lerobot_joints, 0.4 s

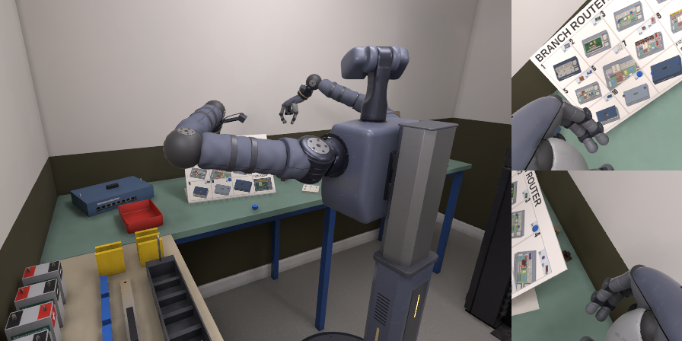R joints 104 39 -79 76 89 -73 9, 657 -188 331, 5 1 -100, 87 48 5, 24, tips 15 27 124, 24 66 125, 7 66 125, -10 40 66, -21 39 59. L joints 122 74 -107 117 86 -66 30, 500 301 240, 0 0 -100, -97 26 0, 19, tips 15 -29 124, 24 -64 125, 6 -64 125, -10 -40 66, -22 -39 59. Torso joints 693. Base. Camera -483 771 547, 79 -53 -31, -55 -83 1
{"right_j1.pos": 104.4, "right_j2.pos": 39.5, "right_j3.pos": -79.2, "right_j4.pos": 76.1, "right_j5.pos": 89.4, "right_j6.pos": -72.7, "right_j7.pos": 9.5, "right_grip.pos": 25, "right_thumb_x.pos": 14.9, "right_thumb_y.pos": 27.4, "right_thumb_z.pos": 124.3, "right_index_x.pos": 23.5, "right_index_y.pos": 66.1, "right_index_z.pos": 125.3, "right_middle_x.pos": 6.7, "right_middle_y.pos": 66.1, "right_middle_z.pos": 125.4, "right_ring_x.pos": -9.8, "right_ring_y.pos": 40.4, "right_ring_z.pos": 65.8, "right_little_x.pos": -21.4, "right_little_y.pos": 39.0, "right_little_z.pos": 59.3, "left_j1.pos": 121.5, "left_j2.pos": 74.2, "left_j3.pos": -106.5, "left_j4.pos": 117.5, "left_j5.pos": 85.7, "left_j6.pos": -65.8, "left_j7.pos": 30.5, "left_grip.pos": 20, "left_thumb_x.pos": 15.0, "left_thumb_y.pos": -29.4, "left_thumb_z.pos": 124.2, "left_index_x.pos": 23.9, "left_index_y.pos": -63.9, "left_index_z.pos": 125.0, "left_middle_x.pos": 6.1, "left_middle_y.pos": -63.6, "left_middle_z.pos": 125.2, "left_ring_x.pos": -9.7, "left_ring_y.pos": -40.3, "left_ring_z.pos": 65.7, "left_little_x.pos": -21.7, "left_little_y.pos": -39.4, "left_little_z.pos": 59.3, "t1.pos": 692.9, "forward.pos": 0.0, "left.pos": 0.0, "turn_left.pos": 0.0}

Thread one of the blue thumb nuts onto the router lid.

{"right_j1.pos": 104.4, "right_j2.pos": 39.5, "right_j3.pos": -79.3, "right_j4.pos": 76.0, "right_j5.pos": 89.4, "right_j6.pos": -72.7, "right_j7.pos": 9.3, "right_grip.pos": 25, "right_thumb_x.pos": 15.0, "right_thumb_y.pos": 27.2, "right_thumb_z.pos": 124.3, "right_index_x.pos": 23.5, "right_index_y.pos": 65.5, "right_index_z.pos": 125.3, "right_middle_x.pos": 6.7, "right_middle_y.pos": 66.2, "right_middle_z.pos": 125.4, "right_ring_x.pos": -9.8, "right_ring_y.pos": 40.4, "right_ring_z.pos": 65.7, "right_little_x.pos": -21.2, "right_little_y.pos": 39.1, "right_little_z.pos": 59.4, "left_j1.pos": 119.7, "left_j2.pos": 72.1, "left_j3.pos": -106.4, "left_j4.pos": 120.1, "left_j5.pos": 83.9, "left_j6.pos": -64.1, "left_j7.pos": 33.9, "left_grip.pos": 34, "left_thumb_x.pos": 15.0, "left_thumb_y.pos": -20.4, "left_thumb_z.pos": 124.2, "left_index_x.pos": 23.9, "left_index_y.pos": -72.8, "left_index_z.pos": 125.0, "left_middle_x.pos": 6.1, "left_middle_y.pos": -72.6, "left_middle_z.pos": 125.2, "left_ring_x.pos": -9.8, "left_ring_y.pos": -41.1, "left_ring_z.pos": 64.9, "left_little_x.pos": -21.5, "left_little_y.pos": -39.6, "left_little_z.pos": 59.3, "t1.pos": 692.9, "forward.pos": 0.0, "left.pos": 0.0, "turn_left.pos": 0.0}
